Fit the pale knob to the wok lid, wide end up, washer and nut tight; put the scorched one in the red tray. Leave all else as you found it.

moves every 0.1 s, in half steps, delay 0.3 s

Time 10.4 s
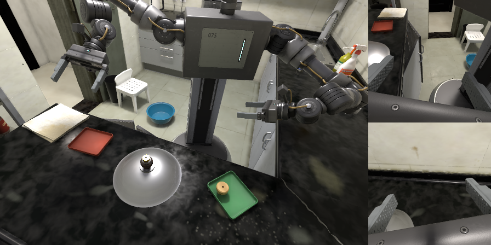C543 R424577368480540410402484515110e404518477 L567610391419537545554519582110e675595398

hold
R500494500 L500494500
R500480500e500480500 L500480500e500482500
R500462500e500462500 L500462500e500462500
R500448500e502448501 L500448500e500450500
R501444503e506444502 L502446501e501450498
R500446500e505446503 L500448500e500452500
R500456500e498458499 L500456500e500454500
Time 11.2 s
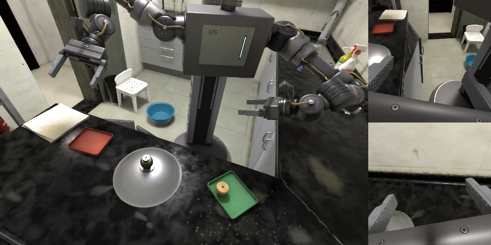C543 R424572368480540410402484515110e405514477 L567605391419537545554519582110e675591398

R500476500e491476496 L500474500e499466502
R500492500e491492496
hold
hold
hold
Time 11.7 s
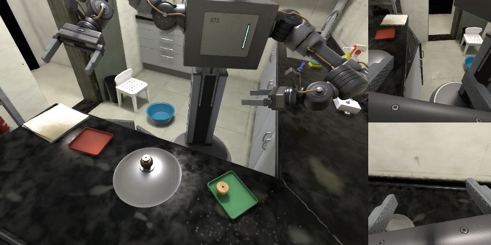C543 R424562368480540410402484515110e404503477 L567595391419537545554519582110e675579398

hold
B500500498
B500500489
B500500472
R498500503e506490502 L497500501 B500500453
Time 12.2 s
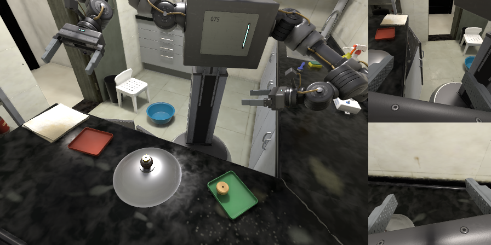C543 R424562368480540410402484515110e404503477 L567595391419537545554519582110e675580398

Re509484501 B500500441
R495500504 B500500436
R498500503 B500500440
B500500448
B500500462
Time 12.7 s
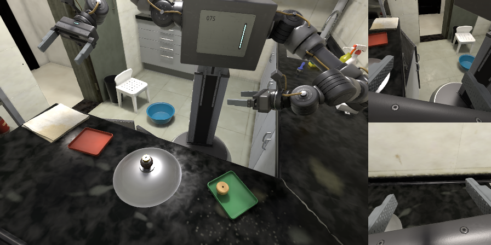C543 R406562391465540415406484531110e406501501 L551595390427537558567519572110e659580378

R504498498 B500500481
R503500495
Re491514499 L504500498
R502500497
hold
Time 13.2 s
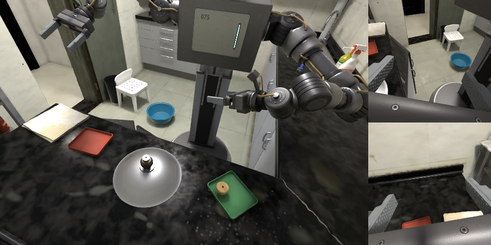C543 R396562408456540420410484542110e410501518 L540595391435537566575519563110e646580366

hold
hold
hold
hold
R498502499499500497500
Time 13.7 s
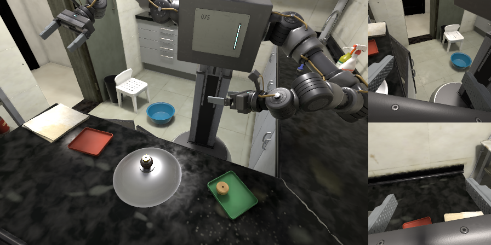C543 R397562408456540420410484541110e408503518 L541595391434537566575519564110e646579367

R496508499499502494500
R491516499499502490500e488524504
R488526497499502487500e481538504
R486536493498504482500e475550505
R485546490498504474500e471558500
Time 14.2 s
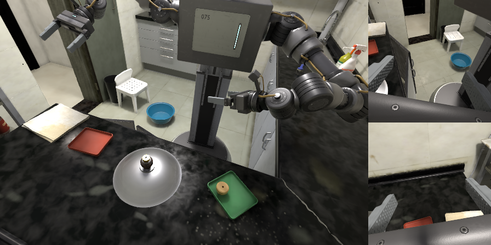C543 R396563407456541420410487542110e408505518 L541595391434537566575519564110e646579367

R488558485497504469500e469568496
R494566480499502466500e466576490
R503578471499500461500e463588483
R511584462501500458500e462598475
R525592452502498453500e463602459
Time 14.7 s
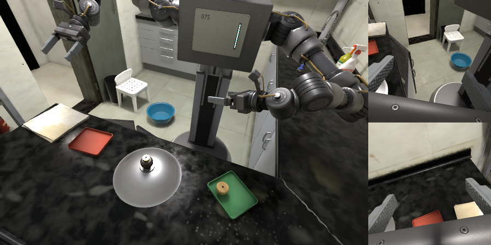C543 R393575405464548420411508545110e400520518 L541595391434537566575519564110e646580367

R541596441503494452500e465604444
R558596430506490451500e470600430
R578594422509486451500e475600411
R597588415513482451500e478590395
R613580412516478453500e488580380
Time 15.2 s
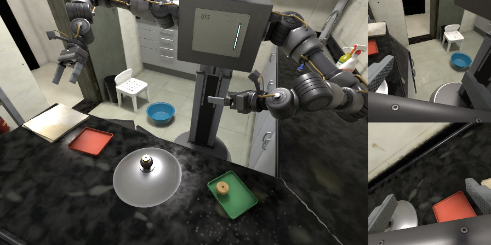C543 R400597392488559420419540542110e392544507 L541595391434537566575519564110e646580367

R629568410519474457500e498570365
R642560416523472462500e508556357
R651548420525472466500e519540347
R654536427528470473500e530520342
R650524436529468478500e541500340
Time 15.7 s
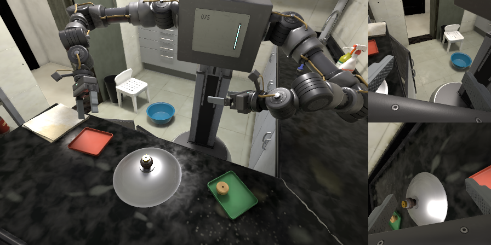C543 R428616371527567431432564536110e390563478 L541595391434537566575519564110e646579367

R645514447530468487500e551482342
R633506458532470492500e560466350
R619498468532474499500e568458365
R603494475532476507500e576444373
R586492482531480515500e583436385
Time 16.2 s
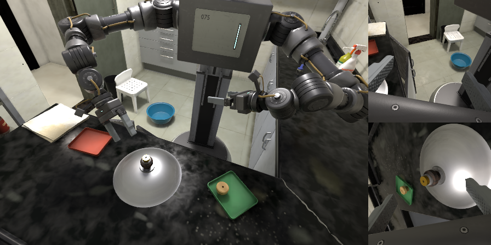C543 R464622356553574459434566535110e400563440 L541595390434537566575519564110e646580367

R561494487530486524500e585426396
R534492492527492532500e583424414
R512492493523498537500e586422427
R494488494520502539500e585424441
R482482491516504542500e580432452
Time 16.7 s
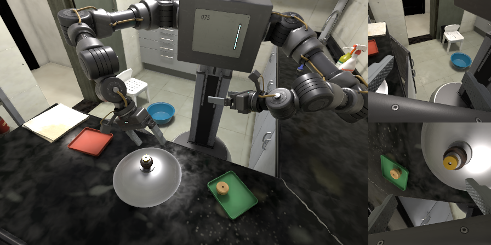C543 R483621351546588487421547539110e420547413 L541595390434537566575519564110e646579367

R477476492512506539500e575436463
R477472492508508534500e566442472
R477472492506508530500e556454480
R479474491502506526500e549462484
R484478495501506520500e538470489
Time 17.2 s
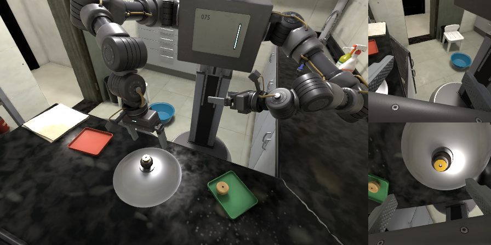C543 R480617350518598498413517546110e435534403 L541595390434537566575519564110e646579367

R488484497501504513500
R494490498
R497496501501500503500
R500500500
hold
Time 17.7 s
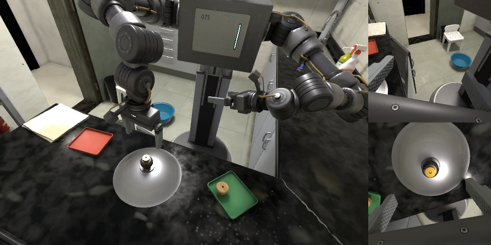C543 R476612348501600500414501550110e446525400 L541595390434537566575519564110e646580367

hold
R500508500500500500460 L495504497501496498460
R500520500500500500460 L488510492501492496460
R500540500500500500460 L476522486501484491460
R500556500500502500460 L464530479503478488500
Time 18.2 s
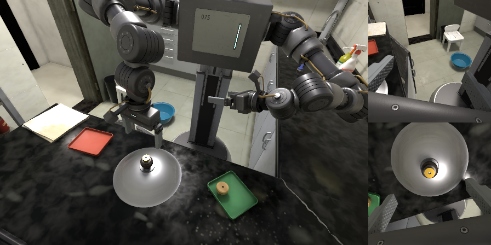C543 R476612348500600500414500550110e447525399 L541595390434537565574519564110e646580367

R500566500500502500460 L454538472503470485500
R500562500500500500469 L448542466504466483460
R499548502 L445544466504464483460
R499532502 L447544465505462482460
R500514500 L448542466504462483467
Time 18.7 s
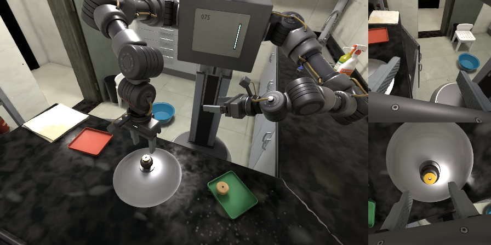C543 R476625348500600500414500551044e447533397 L532603385427543553562510578077e642584367

R500506500 L451542465504460483500
L451542465503460485500
L451542465503460485500
L451544465502460487500
L451548465502460487500
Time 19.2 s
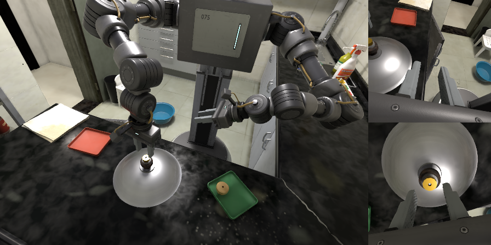C543 R476629348500600500414500551042e447536397 L519613376420552530535499594029e634589366

L452550464500460488500
L454552465499460490500
L454558465499458490500
L453560466498458492500
L454564465497458493500
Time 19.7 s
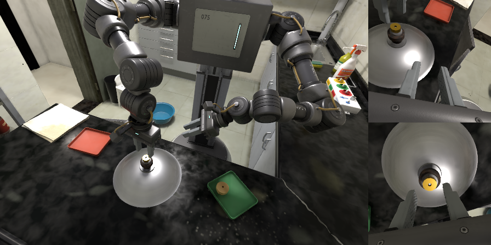C543 R476629348500600500414500551042e447536397 L509624368420559507506496600029e626594367

L455566466496460495500
L460562469496464495500
L467554474495468497500
L479540481497476498500
L486526488497484501500
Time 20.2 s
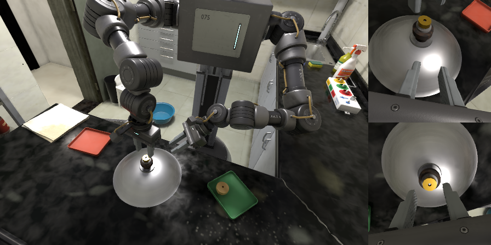C543 R476629348500600500414500551042e447536397 L497639360426564480472498596029e613604371

L492512494
hold
hold
L500500500500500500500
hold
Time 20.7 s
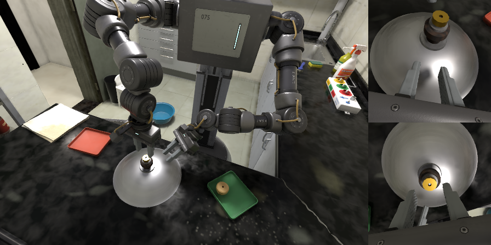C543 R476629348500600500414500551042e447536397 L493646356430564468458500591029e607610376

hold
R500502500500542500500
R500504500500584500500
R500504500500608500500e493524500
R501504503500610500500e497506501
R500504500500610500500
R502504501500610500500e500500500
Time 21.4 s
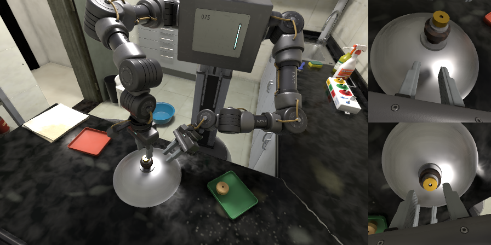C543 R476630348500600500444500583042e446539397 L493646356430564468458500591029e607610376

R502506501500610500500
R500504500500610500500e503496499
R500506500500610500500
R500504500500610500500e500498500 L500498500
R501504503500612500500
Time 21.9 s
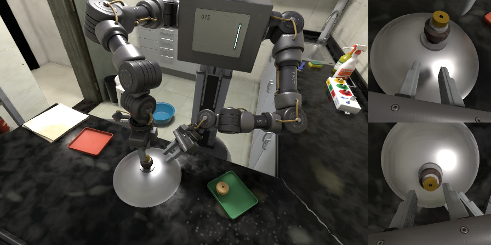C543 R476631348500600500523500597042e446540397 L493646356430564468458500591029e607610376

R500504500500612500500e500498500
R500506500500612500500
R500504500500610500500e503496499
R502504501500610500500
R500502500500602500500e497506501
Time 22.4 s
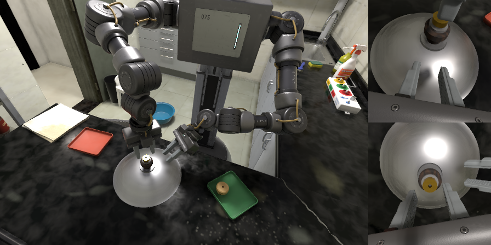C543 R476632348500600500592500540042e445541397 L493646356430564468458500591029e607610376

R500502500500570500500
R499500502500532500500
hold
R502500501
hold
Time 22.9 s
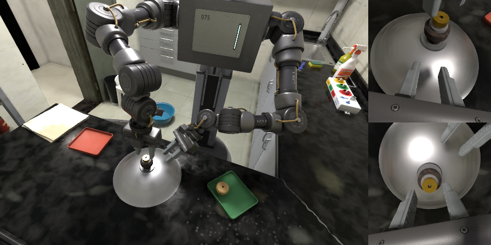C543 R476633348500600500594500466042e445542397 L493646356430564468458500591029e607610376

R500502500 L500502500
R500506500 L500506500
R500512500 L501514503
R502518501 L501520503
R502522501 L502524501
R502524501 L500526500
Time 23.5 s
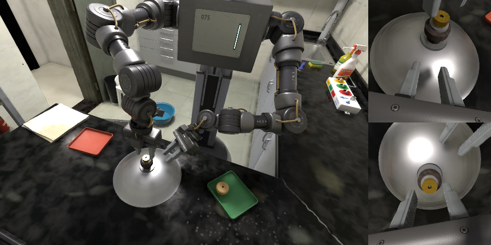C543 R476634348500600500594500465042e445543396 L493647356430564468458500591029e607611376

R500520500 L500522500
R499514502 L500516500
R499508502 L500510500
hold
L500510500
